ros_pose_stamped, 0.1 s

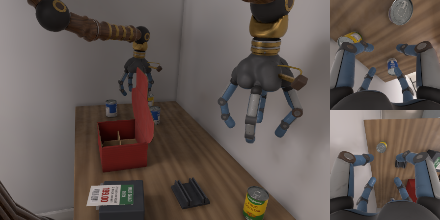R 779 -466 277, 9 1 -100, -70 71 -6, 93, tips 0 -56 179, 56 0 179, 0 57 179, -56 0 179. L 638 274 133, -7 4 -100, 20 -98 -5, 94, tips 0 57 179, 56 0 179, 0 -56 179, -56 0 179. Base. Camera 376 -928 532, 31 88 -37, 95 -31 6
right_pose: {position: {x: 0.7789, y: -0.4655, z: 0.2772}, orientation: {x: -0.379, y: 0.924, z: -0.014, w: 0.042}}
right_gripper: {position: 0.0934}
right_thumb: {thumb_x: 0.0000, thumb_y: -0.0565, thumb_z: 0.1788}
right_index: {index_x: 0.0564, index_y: -0.0001, index_z: 0.1787}
right_middle: {middle_x: -0.0001, middle_y: 0.0566, middle_z: 0.1789}
right_ring: {ring_x: -0.0562, ring_y: -0.0002, ring_z: 0.1792}
left_pose: {position: {x: 0.6376, y: 0.2737, z: 0.1327}, orientation: {x: -0.994, y: -0.100, z: 0.035, w: 0.023}}
left_gripper: {position: 0.0938}
left_thumb: {thumb_x: 0.0000, thumb_y: 0.0569, thumb_z: 0.1787}
left_index: {index_x: 0.0565, index_y: 0.0000, index_z: 0.1786}
left_middle: {middle_x: 0.0000, middle_y: -0.0565, middle_z: 0.1786}
left_ring: {ring_x: -0.0561, ring_y: 0.0001, ring_z: 0.1788}
base: {forward: 0.0000, left: 0.0000, turn_left: 0.000}

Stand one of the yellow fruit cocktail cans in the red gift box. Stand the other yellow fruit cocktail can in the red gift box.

right_pose: {position: {x: 0.8110, y: -0.4903, z: 0.2774}, orientation: {x: -0.379, y: 0.924, z: -0.021, w: 0.051}}
right_gripper: {position: 0.0936}
right_thumb: {thumb_x: 0.0000, thumb_y: -0.0566, thumb_z: 0.1788}
right_index: {index_x: 0.0565, index_y: -0.0001, index_z: 0.1786}
right_middle: {middle_x: -0.0001, middle_y: 0.0571, middle_z: 0.1788}
right_ring: {ring_x: -0.0564, ring_y: -0.0003, ring_z: 0.1791}
left_pose: {position: {x: 0.6535, y: 0.2875, z: 0.1320}, orientation: {x: -0.999, y: -0.018, z: 0.030, w: 0.027}}
left_gripper: {position: 0.0939}
left_thumb: {thumb_x: 0.0000, thumb_y: 0.0564, thumb_z: 0.1792}
left_index: {index_x: 0.0564, index_y: 0.0000, index_z: 0.1787}
left_middle: {middle_x: 0.0000, middle_y: -0.0564, middle_z: 0.1787}
left_ring: {ring_x: -0.0565, ring_y: 0.0001, ring_z: 0.1788}
base: {forward: -0.0002, left: 0.0000, turn_left: 0.000}
